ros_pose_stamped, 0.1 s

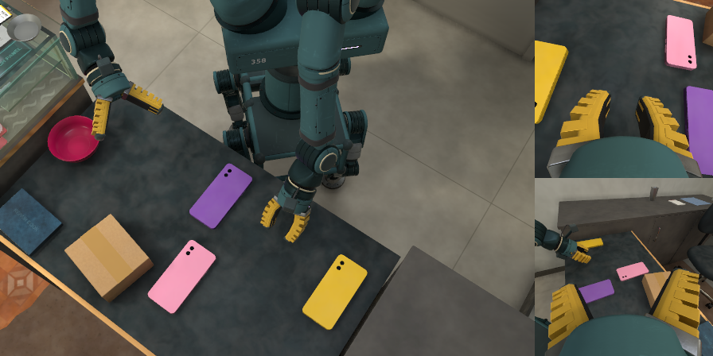R 384 -401 279, 86 33 -40, 44 -88 20, 87. L 570 -138 67, 50 -47 -72, -68 -73 0, 36. Camera 967 -230 1237, -41 7 -91, 17 99 0
right_pose: {position: {x: 0.3843, y: -0.4009, z: 0.2792}, orientation: {x: -0.799, y: -0.244, z: -0.548, w: 0.041}}
right_gripper: {position: 0.0870}
left_pose: {position: {x: 0.5698, y: -0.1379, z: 0.0672}, orientation: {x: 0.864, y: -0.340, z: 0.345, w: 0.135}}
left_gripper: {position: 0.0355}

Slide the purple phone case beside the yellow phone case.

right_pose: {position: {x: 0.3843, y: -0.4008, z: 0.2792}, orientation: {x: -0.799, y: -0.244, z: -0.548, w: 0.041}}
left_pose: {position: {x: 0.5248, y: -0.1696, z: 0.0642}, orientation: {x: 0.863, y: -0.349, z: 0.339, w: 0.135}}
left_gripper: {position: 0.0338}
